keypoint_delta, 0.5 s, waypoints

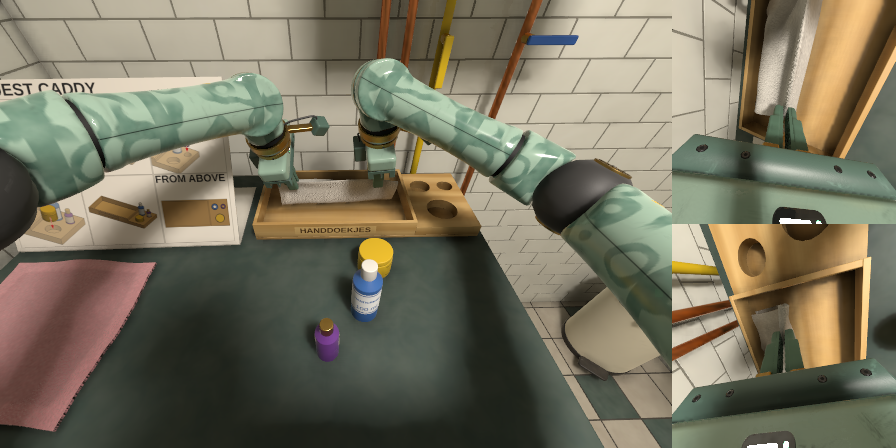R 88 329 485, 11 95 30, 3 30 -95, 5. L -90 329 477, 13 90 41, 2 41 -91, 5. Base. Camera 405, 0 69 73, 100 0 0

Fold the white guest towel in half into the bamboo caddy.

R502546458500506491501508456 L500539476498514432498518469 B500500500
